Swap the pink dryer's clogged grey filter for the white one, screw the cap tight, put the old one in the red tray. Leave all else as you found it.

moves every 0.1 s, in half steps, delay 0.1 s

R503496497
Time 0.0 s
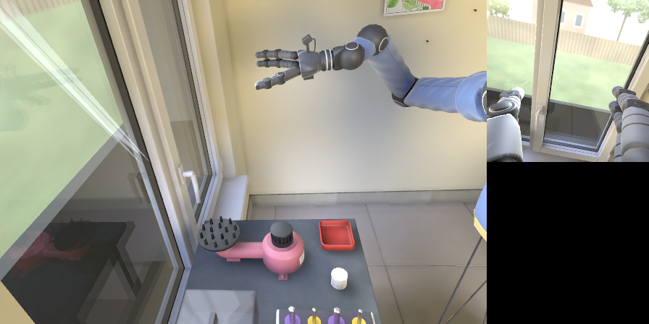C533 R503580496400507507506488599152t500408677i515590678m485590678e647636559

B500503499
B499510498
B499519496
B499529494
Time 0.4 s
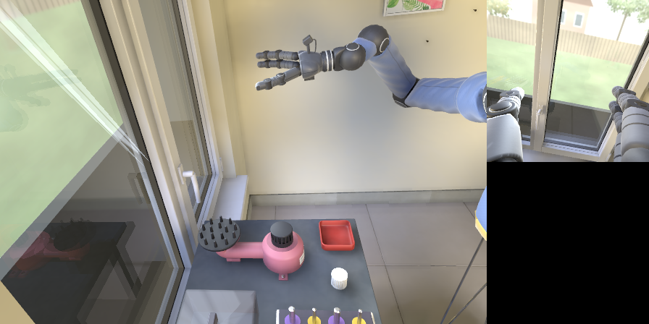C533 R504581495401507507507488599152t500408677i515590678m485590678e648636557

B498538491
B498546489
B498553488
B497559487
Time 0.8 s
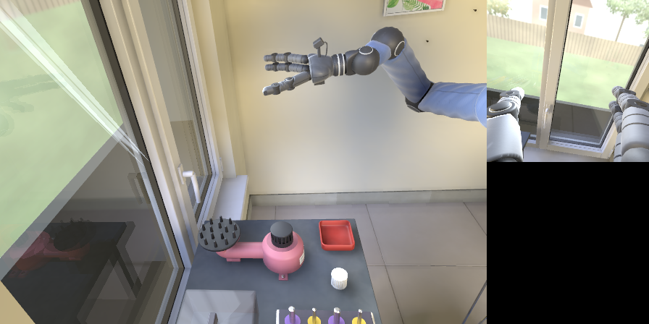C533 R509580481401507510509488599152t500408677i515590678m485590678e654635542

B497564486
B497567485
B497569484
B497569485
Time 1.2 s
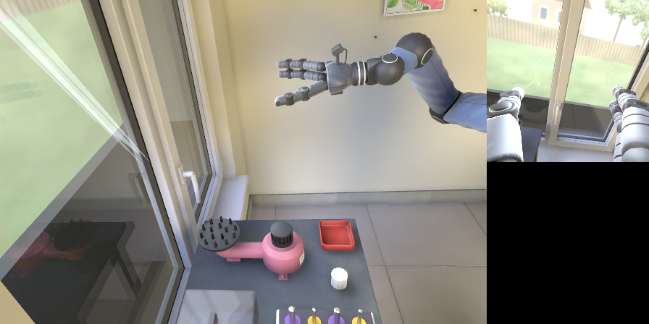C533 R517580460401507515514488598152t500408677i515590678m485590678e664636516

B498568485
B498565485
B497562486
B497556488
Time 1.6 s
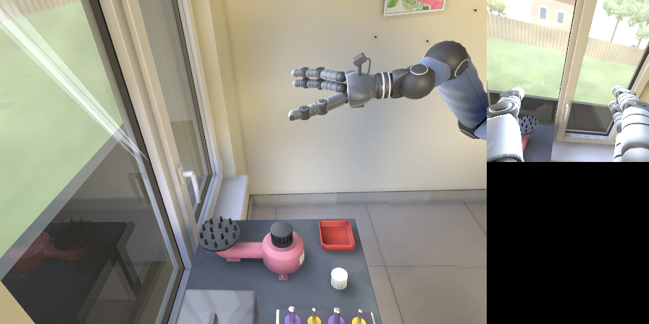C533 R524580439402507519518488598152t500408677i515590678m485590678e673636486

B498549489
B498541490
B499532493
B499523495
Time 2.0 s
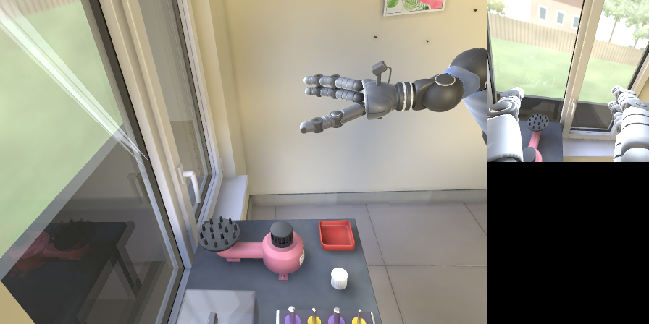C533 R528580423403507522521488597152t500408677i515590678m485590678e680637465

B499514497
hold
hold
hold
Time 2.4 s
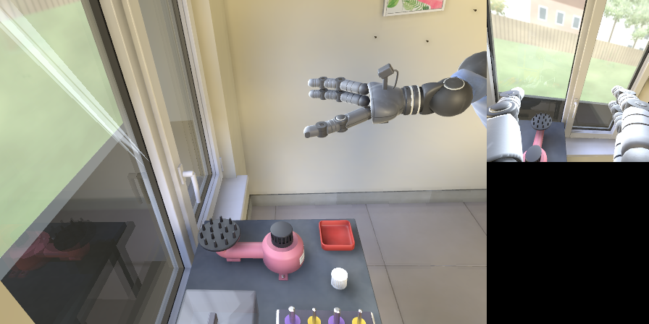C533 R529580419403507523522488597152t500408677i515590678m485590678e681637458

hold
hold
hold
hold
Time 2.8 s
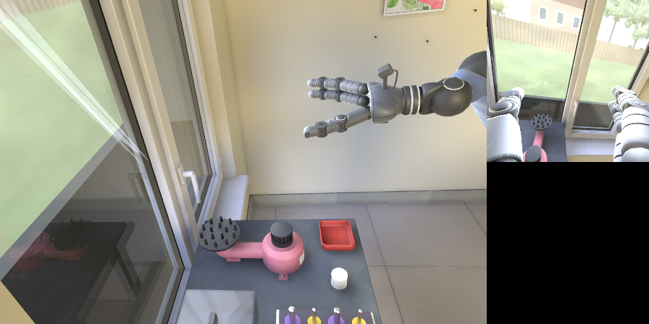C533 R529580419403507523522488597152t500408677i515590678m485590678e681636458

hold
R499502494490500499500t500506500i500494500m500494500
R494510492477502499500t500512500i500488500m500488500
R491522490457506498500t500511500i500489500m500489500
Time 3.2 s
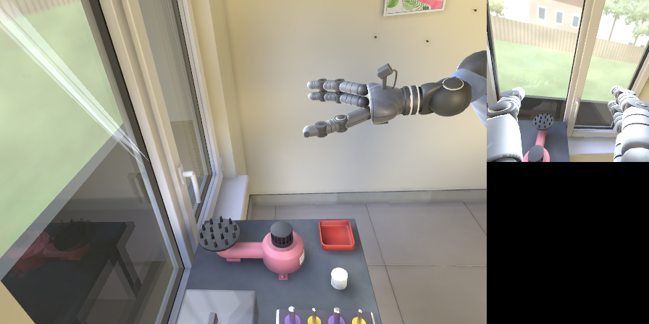C533 R528581419403508523522493597152t500412677i515587679m485587679e681635458

R486534488440508497500t500510499i500490499m500490499
R486536488431512495500t500507499i500490499m500490499
R486534488431514495500t500506500i500489500m500489500
R486532488431516495500t500506500i500488500m500488500
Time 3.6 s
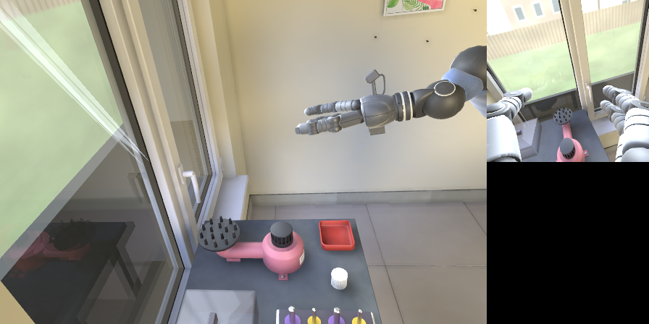C533 R525589417405520523529535589124t500425676i515572678m485572678e679624462

R488530490431518495500t500507500i500487500m500487500
R489526491431522495500t500508500i500488500m500488500
R491526490431524495500t500508500i500488500m500488500
R491524490431526495500t500508500i500489500m500489500
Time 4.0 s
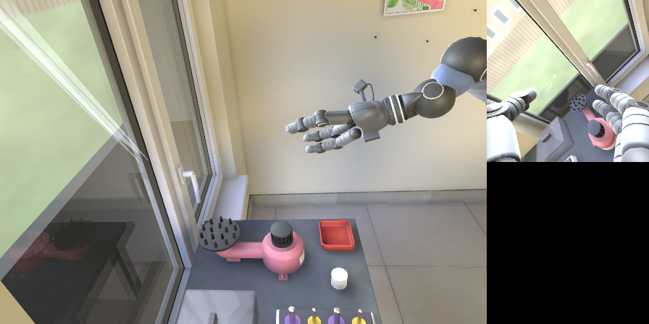C533 R522597416409535522541572556102t500433677i515557678m485557678e675607466

R491524492433530493500t500509500i500495500m500495500
R491522492433532493500t500509500i500495500m500495500
R491520492433536493500t500510500
R491522492433540493500t500504500i500499500m500499500
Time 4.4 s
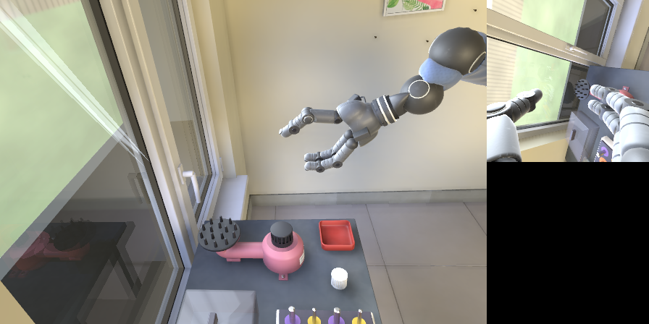C533 R520603415415549520551586503083t500443677i515549678m485549678e670590467

R491522490433542493500t500508499i500491499m500491499
R492522491433546493500t500504500i500499500m500499500e471444494
R491520492434550492500t500511499i500492499m500492499
R489522491432554491500t500501500i500503500m500503500
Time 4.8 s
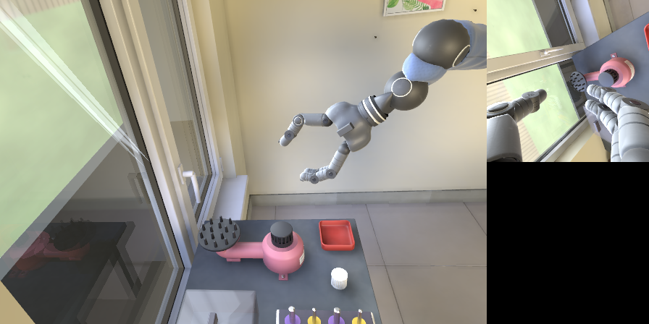C533 R518609413424563518546571446071t500451676i515545678m485545678e664574466

R489520491435558490500
R489522491436562489500i500505501m500505501
R488522493439564488500e461454488
R490522494444568489500
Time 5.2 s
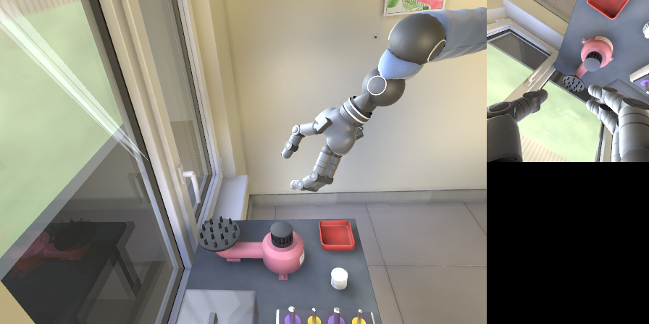C533 R515615412437576515515531406072t500452676i515547678m485547678e655558463

R491524492446570489500
R489524491449570486500
R488524490452572486500
R486526491456576487500e449450473
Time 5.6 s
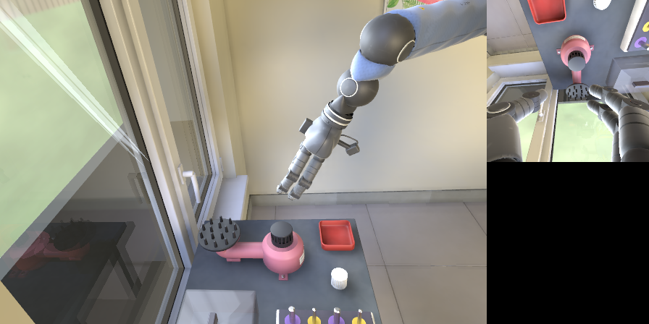C533 R513621411452587511466493406073t500451676i515548678m485548678e645547459

R488528493460578485500e449452473
R486528491463578485500e446456471
R485530490464580483500e443452465
R485532490470580483500
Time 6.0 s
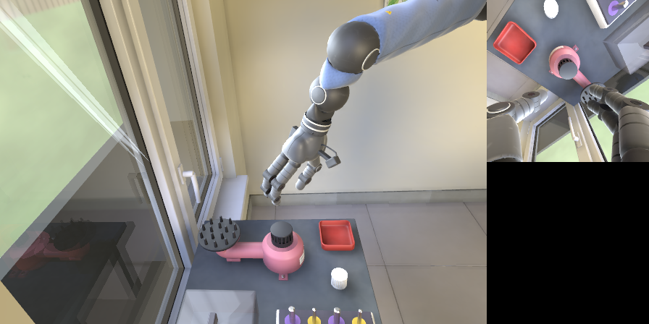C533 R510629409468595508419477446073t500451676i515548678m485548678e634535453

R483534489473582483500
R482540487477582481500
R479542488480582481500
R477542486487578481500
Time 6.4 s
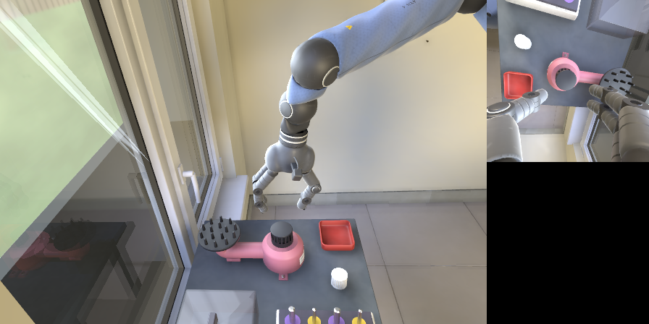C533 R506637407486599503401486507074t500451676i515548678m485548678e619529445

R480540486491572482500e427494463
R485530487493554486500e444490467
R489516491496534492500e466500482
R498506496500516497500
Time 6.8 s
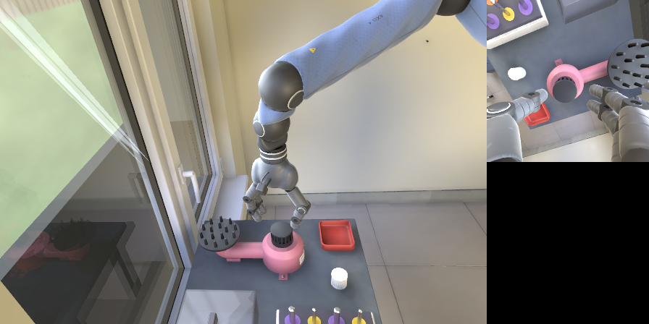C533 R502646405499600500415500552074t500451676i515548678m485548678e604527438

hold
R501496498
hold
R500496497500500500500
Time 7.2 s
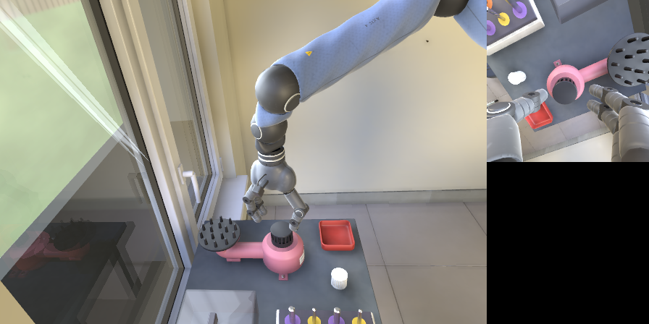C533 R502646405500600500417500556074t500451676i515548678m485548678e602527437

hold
hold
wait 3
R504494495
hold
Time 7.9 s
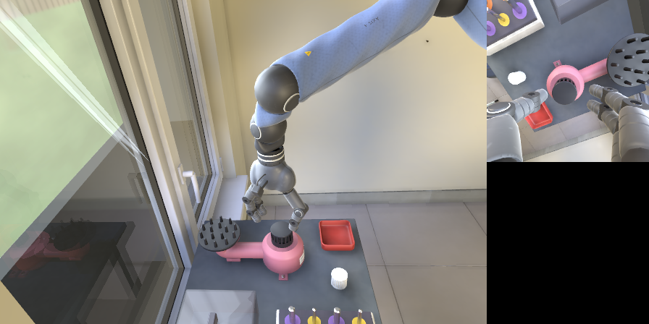C533 R502646405500600500417500556074t500451676i515548678m485548678e602527437

hold
hold
R507506501500506500500t500501501
R513520503500512500500t500505500i500496500m500496500
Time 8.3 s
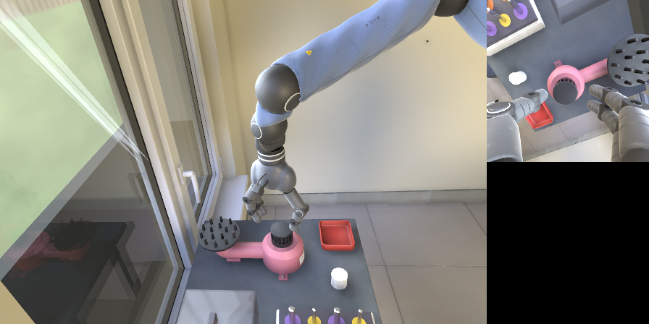C533 R502646405500600500417500556074t500451676i515548678m485548678e602527437

R515542504500516500500t500503500i500497500m500497500
R513556503500516500500t500506499i500495499m500495499
R510550501500510500500t500503500i500497500m500497500
R504532498t500505500i500495500m500495500
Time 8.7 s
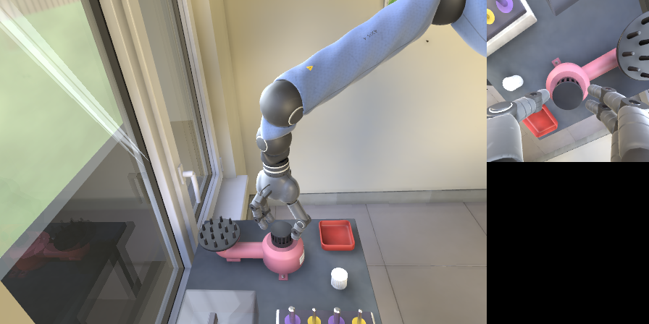C533 R505656406501600500424501565065t500456676i515544678m485544678e602532439

R503514497t500504500i500495500m500495500
Rt500504500i500495500m500495500
Rt500504500i500495500m500495500
Rt500504500i500495500m500495500
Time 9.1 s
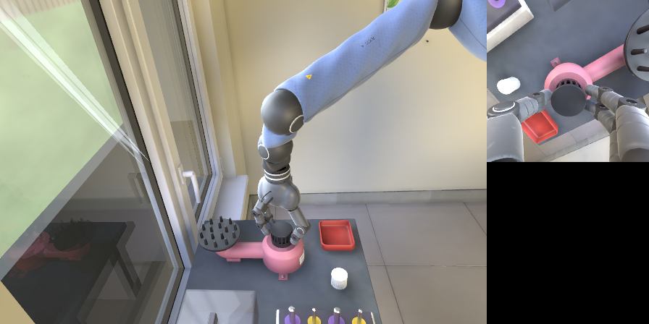C533 R505660406500600500424500565055t500461676i515539678m485539678e601534440

Rt500499500i500495500m500495500
Rt500502500i500498500m500498500
Rt500515497i500490498m500490498
Rt500527492i500481495m500481495
R501496498500494500500t500533489i500476493m500476493
R501496498500466500500i500476493m500476493
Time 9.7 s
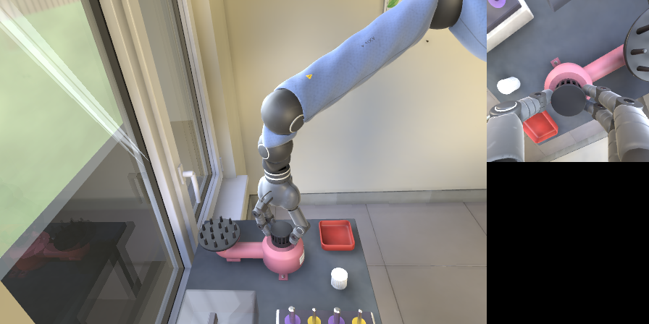C533 R505660406500600500424500565049t500464676i515535678m485536678e601534440

R501496498500434500500t500532488i500475492m500475492
R501496498502414501500i500475493m500475493e495490493
R500496497502406501500
R498496499500404500500
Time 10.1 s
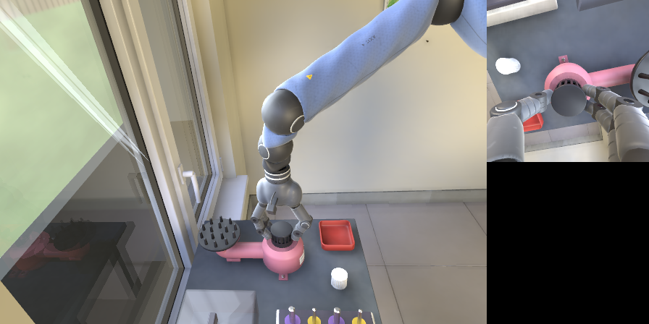C533 R505660406500600500404500529048t500464676i515535678m485535678e601532439

R498496499500402500500
R500496497500402500500
R500496497500402500500
R498494496500402500500
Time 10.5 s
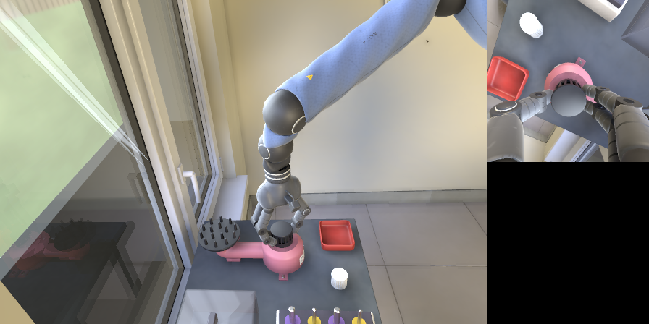C533 R505660406500600500409500459048t500464676i515535678m485535678e600526435

R498494496500402500500e493484484
R499496494500402500500
R499494494500400500500
R499494494500398500500
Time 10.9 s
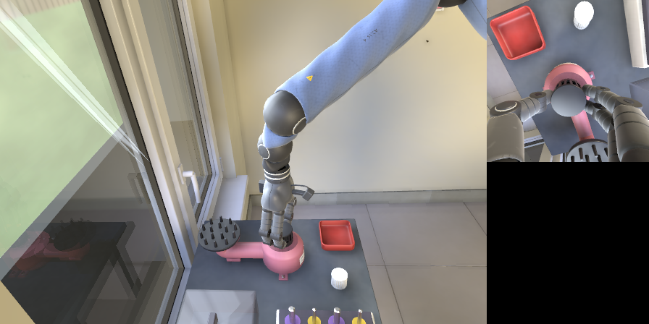C533 R505660406501600500460500408048t500464676i515534678m485534678e599521431

R499496494500398500500
R501494493500398500500
R501494493499398502500
R501494493499398502500
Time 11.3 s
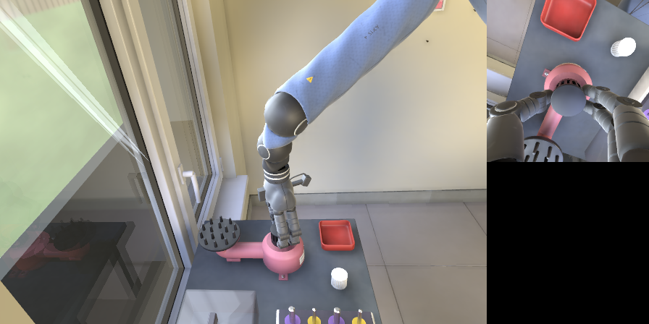C533 R505660406501600500534500406048t500464676i515534678m485534678e597514425

R502494494500398500500
R502494494500398500500
R502494494500398500500
R502494494500398500500
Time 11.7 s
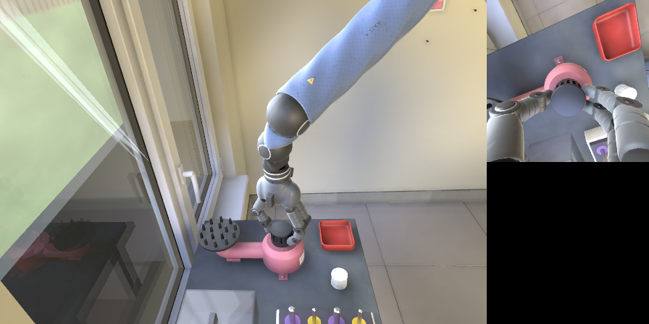C533 R505659406500600500590500456048t500464676i515534678m485534678e596508418

R502494494500396500500
R502494494500398500500
R504494495500402500500e487490481
R504494495500404500500e494502498
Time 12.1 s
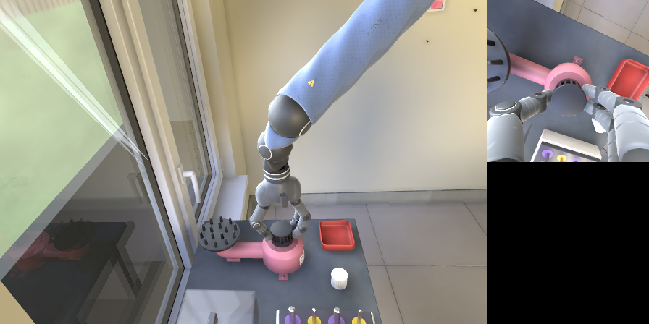C533 R505659406500600500595500531048t500464676i515534678m485535678e593501410

R504494495500402500500e496506505
R505494497500402500500e496506502
R504494498500404500500e495506503
R504494498500404500500e495506503
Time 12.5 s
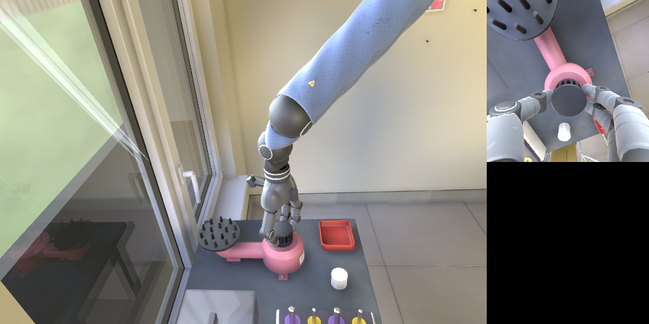C533 R505659406500600500551500586048t500464676i515534678m485535678e593500409

R504494498500402500500e495508503
R503494497500408500500e498510509
R501494498500426500500e502520523
R501494498500448500500t500522494i500483496m500483496e506528534
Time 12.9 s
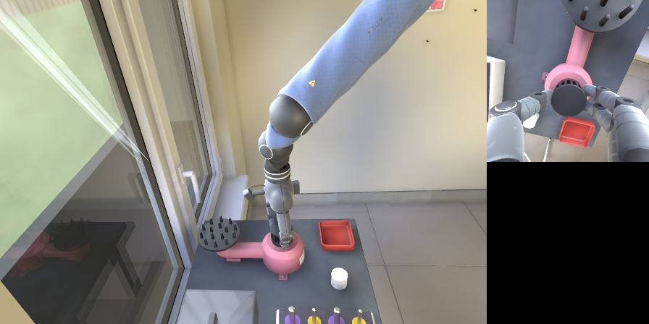C533 R505659406500600500482500598048t500464676i515535678m485535678e593501410

R501494498500472500500t500505499i500496499m500496499e506528531
R501496498500500500500t500499500i500501500m500501500
R501496498500540500500t500498500i500502500m500502500e502524525
R501496498500572500500t500497500i500503500m500503500
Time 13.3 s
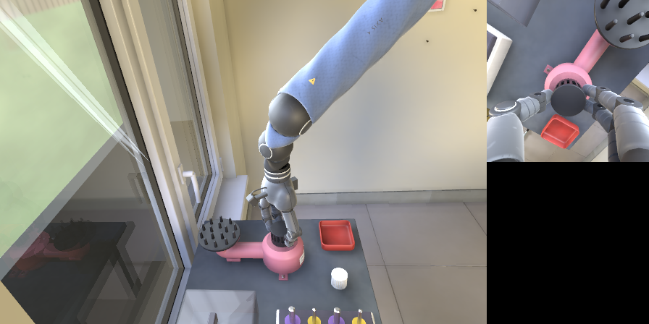C533 R505659406500600500461500592050t500462676i515535678m485536678e595505415

R501498498500590500500t500496500i500506500m500505500
R501498498500598500500t500494500i500508500m500507500
R503496497500598500500i500505500m500505500e505538535
R503496497500600500500t500497500
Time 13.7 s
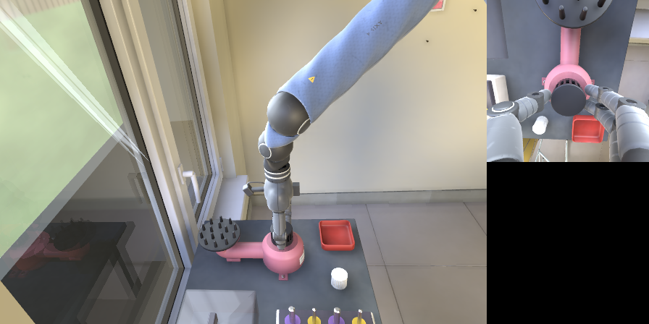C533 R505659406500600500522500598060t500458676i515541678m485541678e597510422

R501496498500600500500
R501498498500600500500
R503498497500600500500e501538527
R503498497500600500500
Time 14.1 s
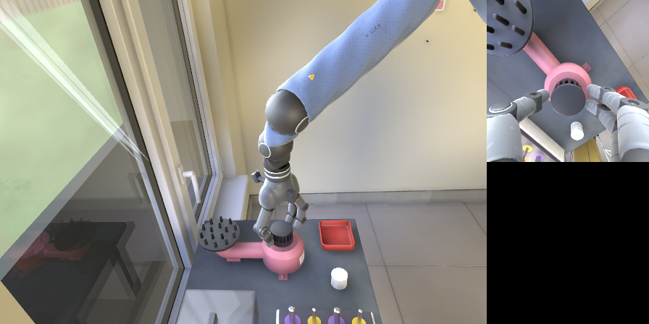C533 R505659406500600500583500556065t500455676i515543678m485543678e599516428

R501496498500600500500
R503496497501600498500
R503496497501600498500e497534519
R501496496500600500500
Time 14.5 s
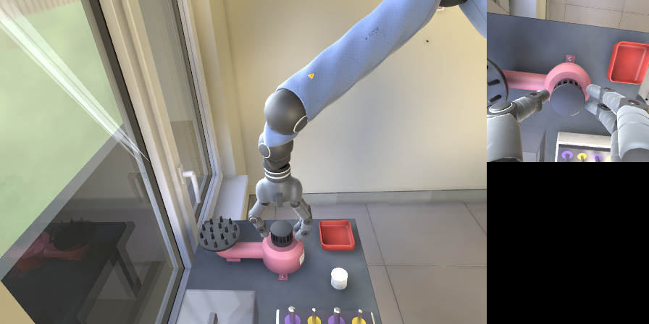C533 R505659406500600500599500484065t500455676i515543678m485543678e600522433

R501498498500600500500
R501498498500600500500
R501498498500600500500e499532517
R501496498500600500500
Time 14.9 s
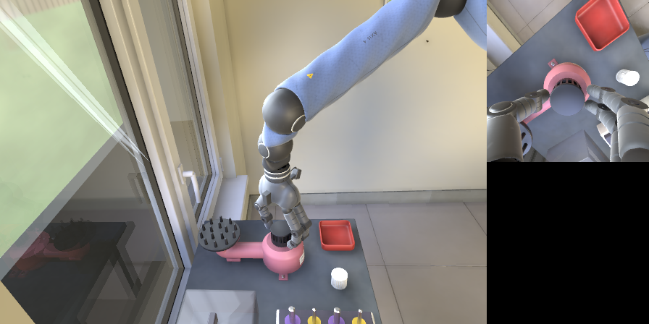C533 R505659406500600500561500421065t500455676i515543678m485543678e601528436

R501496498500598500500
R503496497500596500500e497528513
R503498497500596500500
R501498498500596500500
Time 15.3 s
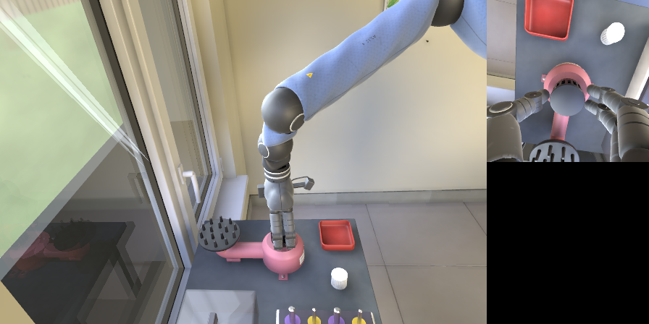C533 R505659406500600500492500400065t500455676i515543678m485543678e602533440

R501496498500596500500e497526510
R503496497500596500500
R503498497500596500500
R501496496500596500500t500502500i500498500m500498500e498522509
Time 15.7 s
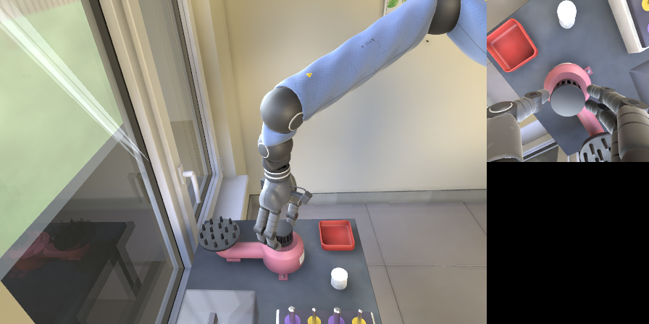C533 R505659406500600500428500430065t500455676i515543678m485543678e602538442

R503496497500594500500t500503500i500497500m500497500
R501498498500594500500t500501500i500498500m500498500
R501498498500596500500t500505500i500496500m500496500e498524509
R503496497500596500500t500501500i500499500m500499500
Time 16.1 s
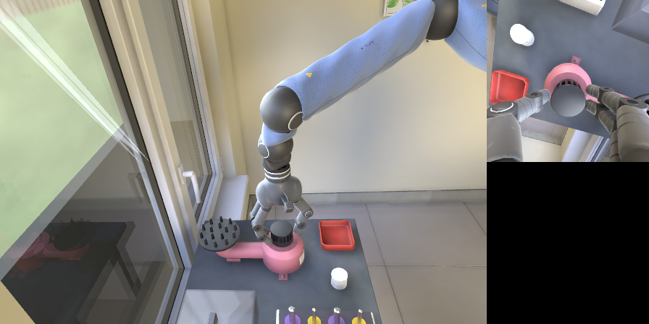C533 R505659406500600500400500494061t500457676i515541678m485541678e602541443

R504496498500584500500t500505500i500495500m500495500e500506503
R500496497500564500500t500505500i500495500m500495500e495482491
R500496497500540500500i500495500m500495500e495476488
Rt500499500i500495500m500495500
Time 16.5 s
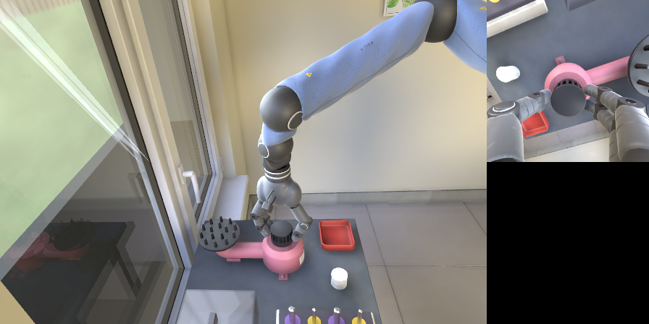C533 R505659406500600500415500553054t500461677i515537678m485537678e602541444

Rt500501500i500499500m500499500
R501496498500500500500t500514497i500490498m500490498
R503496497t500527492i500482495m500481495
R503496497500480500500t500534488i500475492m500475492e495480488
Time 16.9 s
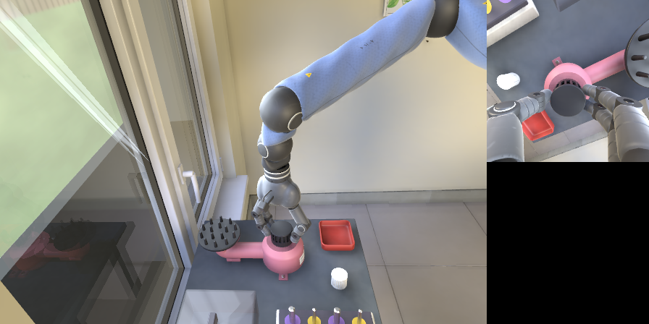C533 R505659406500600499419501559051t500462677i515535678m485536678e602539443

R501496498502446501500m500475492e494462479
R501494498502420501500t500533488i500475492m500474492
R501494498500408500500
R500494497500402500500
